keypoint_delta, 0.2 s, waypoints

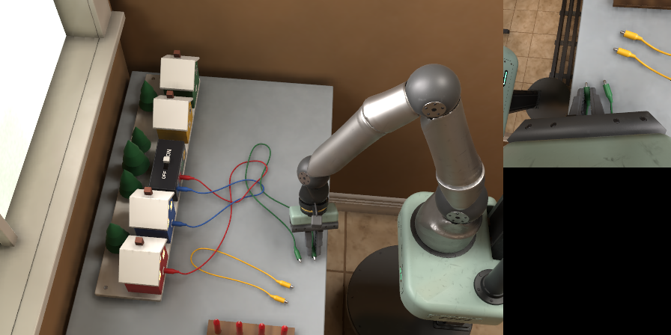R 152 1425 619, 5 87 -48, -100 0 -9, 11. Camera 1441, 0 86 51, 100 0 0

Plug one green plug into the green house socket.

R500494501488500500510500502
